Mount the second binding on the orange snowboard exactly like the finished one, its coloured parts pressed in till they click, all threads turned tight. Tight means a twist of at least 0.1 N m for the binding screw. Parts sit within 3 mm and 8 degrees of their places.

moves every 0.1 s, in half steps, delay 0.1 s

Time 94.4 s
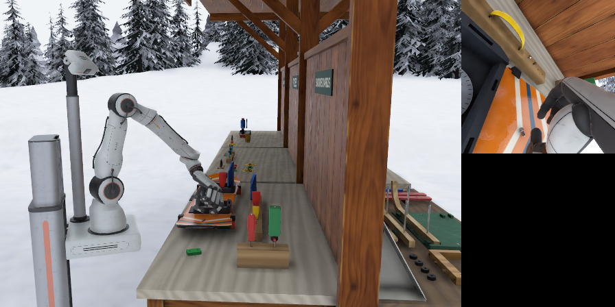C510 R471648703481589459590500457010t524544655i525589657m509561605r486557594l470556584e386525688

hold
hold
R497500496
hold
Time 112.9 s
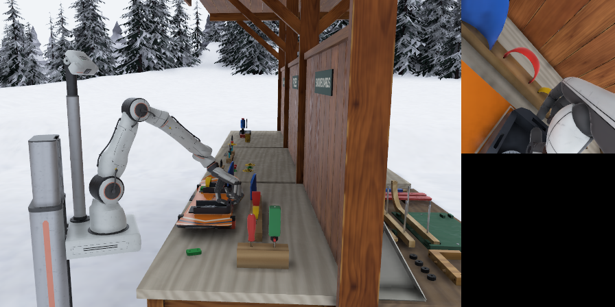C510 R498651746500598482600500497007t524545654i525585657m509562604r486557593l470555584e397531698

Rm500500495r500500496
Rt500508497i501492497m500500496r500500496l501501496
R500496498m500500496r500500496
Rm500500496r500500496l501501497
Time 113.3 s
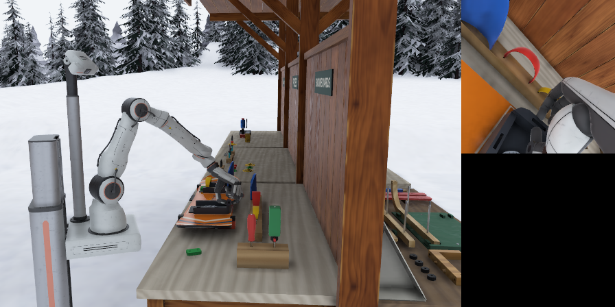C510 R498651746500598482600500497006t525546654i526584656m509562599r486557588l470557579e397531698

Rm500500496r500501496l500501497
Rm500500496r500501496l500501497
R499498496502502502500t501507497m500500496r499501496l500501497
Rm500500496r499501496l500501497
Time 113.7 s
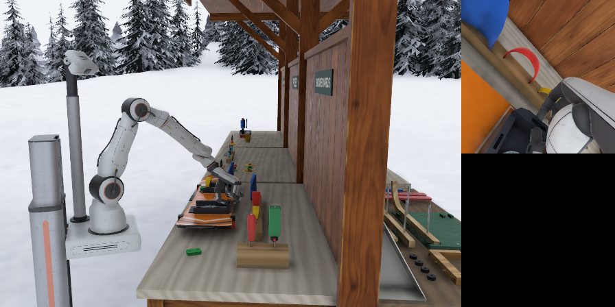C510 R498651746499599483600500497006t524546654i525584657m509562593r486558583l470558575e397531698

R497496496500502500500
R497496496i501493497m500501497r500502498l500501498
R497498496500504500500
R499498494
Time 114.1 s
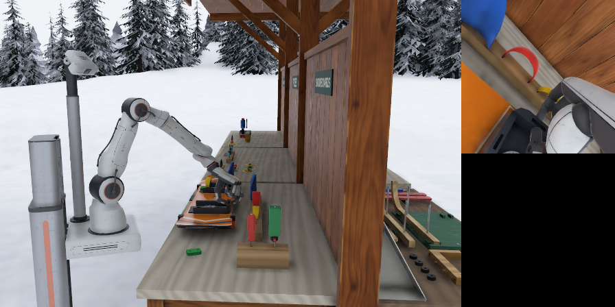C510 R498651745499599483600500496006t524546654i525584657m509563589r486560580l469559572e397530698

R499496496500502500500
R499498496500502500500
R497498496
hold
hold
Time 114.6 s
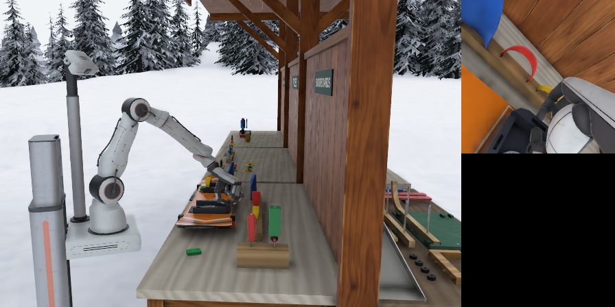C510 R498651745499599483600500494006t524546654i525584657m509563589r486560580l469559572e397531698

hold
R500496498500502500500
hold
R498498498500502500500
R498498498
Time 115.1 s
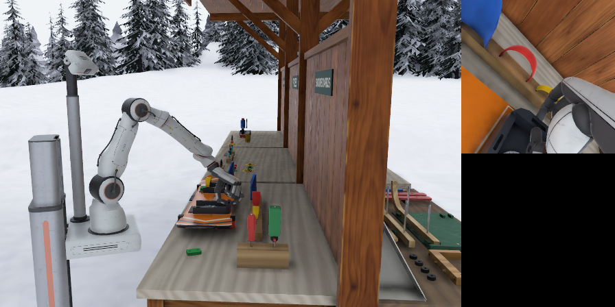C510 R498651745498598483600500492006t524546654i525584657m509563589r486560580l469559572e398531699

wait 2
Rt501504499i501496499
Rt500501500i500499500
Rt500499500i500501500
Rt500498500i500502500
Rt500498499i500502499
Rt500497499i499503499
Rt500495500i499507500m500499506r500500504l501498504
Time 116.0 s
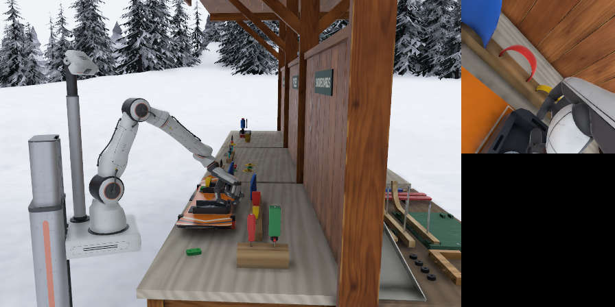C510 R498651745498598483600500492011t524543654i525587656m509563589r486560580l469559572e398531699

Rt500497500i499506500m500499508r500498505l500498504
Rt500499501m499501510r500496506l501497508
Rt500501500m499500509r500498508l500499505
Rm500499508
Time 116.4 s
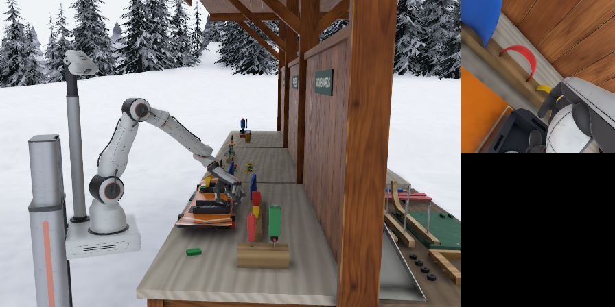C510 R498651745498598483600500492017t524540655i524593657m509563598r486557586l469556578e398531699

Rm500500503r500501505l500500502
Rm500500503r500500503l501500502
Rm500500502r500500503l501500502
Rl501500502
R501486496t500501500i500499500l500499503
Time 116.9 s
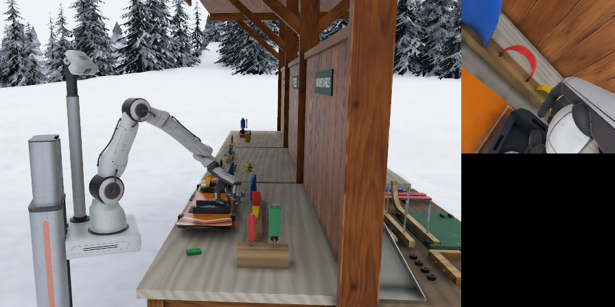C510 R498651745498598483600500492016t524540654i524593657m509562604r486557593l470556582e398531699

R503464493t500502499i500497499m500500499r500500499l500499501
R515452474498500500500t500502500i500498500m500500501r499500500l500499501
R533458444496500501500t500501500m500500501
R550472418494500499500t500503500i500497499m500500498r500500498l501500499
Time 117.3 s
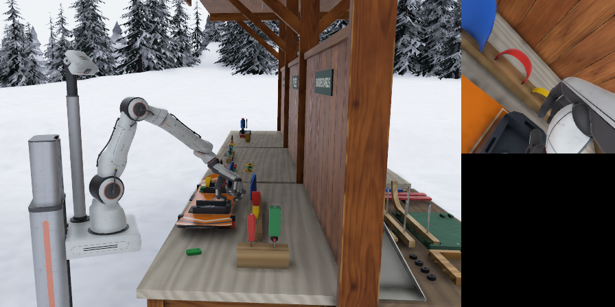C510 R499645743498598482600500492013t524542654i524591656m509562605r486557593l469555584e396529696

R557484409494500499500t500502501i500497500m500501500r500500501l501500501
R560494406492500500500t500501500i500497499m500500499r500500499l501500500
R559502408492500500500i500499500m500500502r500500501l500500501
R558510406492500500500t500501499i500498499m500500501
